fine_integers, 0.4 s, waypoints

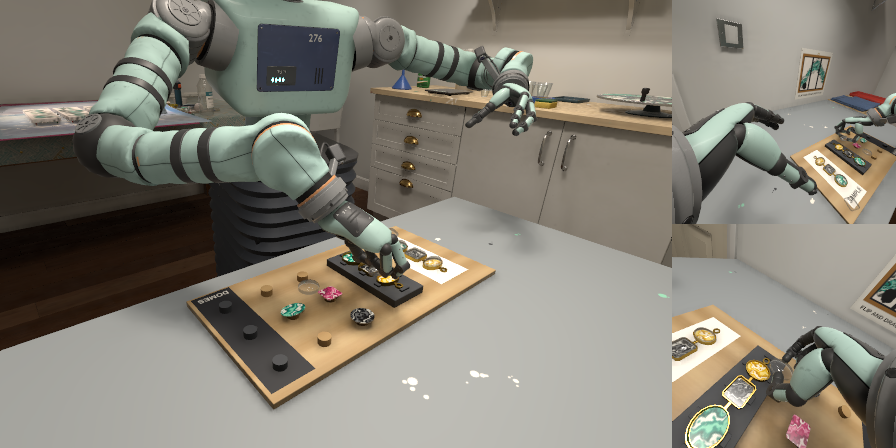R 587 -106 46, -11 38 -92, 96 28 0, 9, tips 15 23 91, 15 54 92, 5 37 53. L 480 199 205, 3 -80 -60, -99 5 -13, 81, tips 13 10 103, 18 -89 104, 3 -89 105. Camera 945 -399 316, -78 48 -40, 51 86 4
58677,-10633,4618,-16696,-22393,-3507,938,1461,2343,9057,1462,5355,9163,543,3728,5344,48004,19877,20500,15944,-17941,9227,8060,1270,1026,10334,1783,-8897,10428,341,-8946,10526

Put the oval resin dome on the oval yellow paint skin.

57603,-8078,4077,-16167,-22619,-3459,0,1527,3082,8719,1574,4544,8808,544,3757,5331,48008,19885,20497,15951,-17944,9222,8060,1268,1025,10334,1784,-8896,10429,341,-8945,10527
